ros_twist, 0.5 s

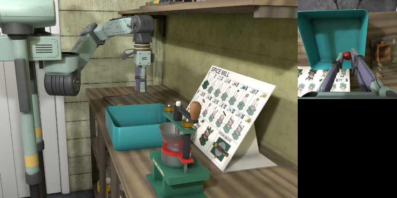R 528 -32 186, 0 1 -100, 5 100 1, 20. Base. Camera 217 -1175 448, 28 93 -25, 96 -28 1

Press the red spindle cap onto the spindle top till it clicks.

twist: {linear: {x: -0.032, y: -0.227, z: 0.057}, angular: {x: -0.01, y: 0.00, z: -0.11}}
gripper: {position: 0.011}
cmd_vel: {linear: {x: 0.000, y: 0.000}, angular: {z: 0.000}}
